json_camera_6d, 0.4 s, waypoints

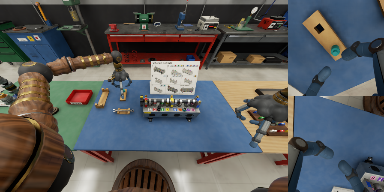R 564 136 529, 0 66 75, -87 -37 33, 20, tips 0 -20 163, 146 0 157, 0 20 163, -146 0 157. L -194 -84 883, 0 67 74, -99 12 -11, 38, tips 0 29 163, 146 0 158, 0 -29 163, -146 0 157. Base. Head 10 48. Camera 684, 0 -66 -75
{"right": {"position": [0.564, 0.136, 0.529], "rotation": [-0.501, 0.647, -0.575, -0.865, -0.374, 0.334], "gripper": 0.020, "thumb": [0.000, -0.020, 0.163], "index": [0.146, 0.000, 0.157], "middle": [0.000, 0.020, 0.163], "ring": [-0.146, 0.000, 0.157]}, "left": {"position": [-0.194, -0.084, 0.883], "rotation": [0.160, 0.735, -0.659, -0.987, 0.119, -0.107], "gripper": 0.038, "thumb": [0.000, 0.029, 0.163], "index": [0.146, 0.000, 0.158], "middle": [0.000, -0.029, 0.163], "ring": [-0.146, 0.000, 0.157]}, "base": [0.000, 0.000, 0.000], "head": [0.176, 0.841]}

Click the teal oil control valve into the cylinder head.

{"right": {"position": [0.564, 0.136, 0.529], "rotation": [-0.501, 0.647, -0.575, -0.865, -0.374, 0.333], "gripper": 0.021, "thumb": [0.000, -0.020, 0.163], "index": [0.146, 0.000, 0.158], "middle": [0.000, 0.020, 0.163], "ring": [-0.146, 0.000, 0.158]}, "left": {"position": [-0.192, -0.046, 0.923], "rotation": [0.169, 0.740, -0.651, -0.986, 0.125, -0.113], "gripper": 0.038, "thumb": [0.000, 0.028, 0.164], "index": [0.146, 0.000, 0.158], "middle": [0.000, -0.028, 0.163], "ring": [-0.147, 0.000, 0.157]}, "base": [0.000, 0.000, 0.000], "head": [0.176, 0.841]}
